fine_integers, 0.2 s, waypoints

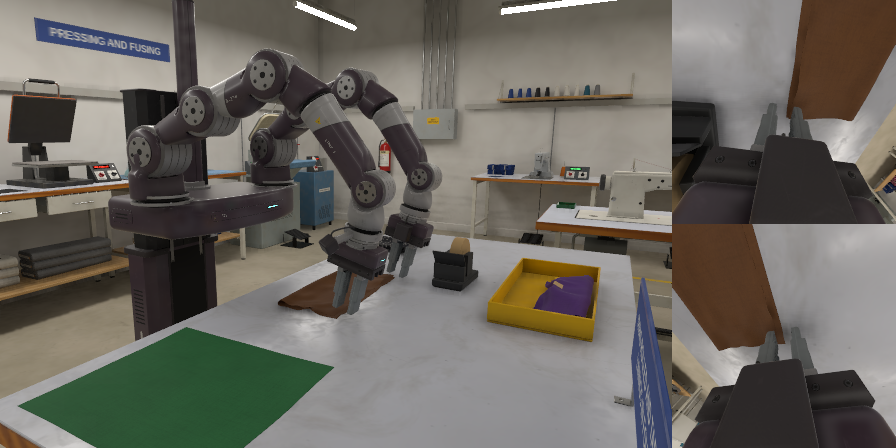R 488 -126 886, -24 0 -97, 97 0 -24, 22. L 477 129 887, -23 -8 -97, -97 1 23, 22. Base. Camera 910 -843 1195, -52 83 -19, 85 53 0
48807,-12568,88601,-20947,-20976,2534,2179,47716,12946,88701,20577,-20685,-1615,2172,0,0,0

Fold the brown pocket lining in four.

49399,-12930,90921,-21080,-21113,2269,3579,48024,12867,90111,20565,-20675,-1640,3572,-4,13,0
